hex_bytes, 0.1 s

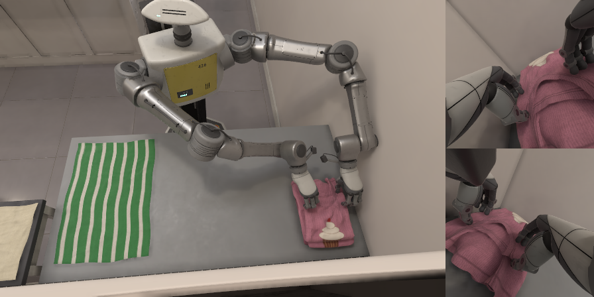R 380 983 270, 20 96 -18, 30 -24 -92, 39, tips 14 23 134, 25 78 135, 6 79 135, -11 80 132. L 524 983 273, 7 97 -23, -28 24 93, 39, tips 14 -23 134, 25 -78 135, 6 -79 135, -11 -80 131. Base. Camera 1844, 3 89 45, 100 -3 0

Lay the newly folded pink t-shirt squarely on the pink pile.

7F87FE8178008008009DC8008008008008008008008008008008008008037FF8168008008009F2800800800800800800800800800800800800800800800
